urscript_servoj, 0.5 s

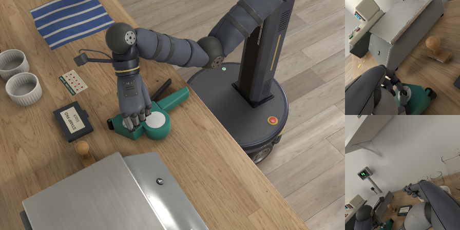R joints 46 23 -14 116 -120 68 -106, 553 -53 271, 7 95 -29, 99 -5 10, 96, tips 15 -12 123, 21 106 124, 4 106 125, -13 107 122, -28 104 102. L joints 51 -1 -1 78 -38 -111 53, 640 306 39, 1 0 -100, -32 -95 0, 3, tips 18 -34 106, 18 -60 108, 7 -43 66, -10 -40 59, -21 -40 53. Torso joints 655. Camera 820 854 857, -28 -51 -81, -85 52 -3
servoj([0.8038, 0.4045, -0.2495, 2.0275, -2.1013, 1.1869, -1.8580]) # right
rq_move(0) # right
set_thumb([0.015, -0.012, 0.123]) # right
set_index([0.021, 0.106, 0.124]) # right
set_middle([0.004, 0.106, 0.125]) # right
set_ring([-0.013, 0.107, 0.122]) # right
set_little([-0.028, 0.104, 0.102]) # right
servoj([0.8883, -0.0132, -0.0234, 1.3684, -0.6553, -1.9456, 0.9300]) # left
rq_move(248) # left
set_thumb([0.018, -0.034, 0.106]) # left
set_index([0.018, -0.060, 0.108]) # left
set_middle([0.007, -0.043, 0.066]) # left
set_ring([-0.010, -0.040, 0.059]) # left
set_little([-0.021, -0.040, 0.053]) # left
set_torso([0.655])

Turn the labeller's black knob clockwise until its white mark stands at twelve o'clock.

servoj([0.8037, 0.4037, -0.2506, 2.0244, -2.1023, 1.1854, -1.8596]) # right
servoj([0.7533, 0.2443, -0.0363, 1.6072, 0.0968, -1.7249, 0.2306]) # left
rq_move(255) # left
set_thumb([0.018, -0.044, 0.101]) # left
set_index([0.020, -0.048, 0.101]) # left
set_middle([0.007, -0.044, 0.063]) # left
set_ring([-0.010, -0.041, 0.057]) # left
set_little([-0.021, -0.041, 0.052]) # left
